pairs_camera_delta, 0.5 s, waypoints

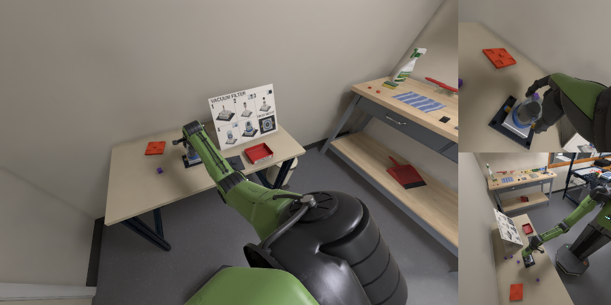R -202 -24 831, 0 67 75, -42 -68 60, 27, tips -8 17 124, 38 73 126, 6 45 70, -10 41 63. Head -38 48. Camera 1544, 0 -67 -74

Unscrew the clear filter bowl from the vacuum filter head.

position x=-1 y=+0 z=+1 rotation rx=-0.1 ry=+0.0 rz=-0.1 grip=+10 thumb thumb_x=+26 thumb_y=-6 thumb_z=+1 index index_x=-25 index_y=+7 index_z=+0 middle middle_x=+0 middle_y=+0 middle_z=-1 ring ring_x=+0 ring_y=+0 ring_z=+0 | head pan=+0.2 tilt=+0.0
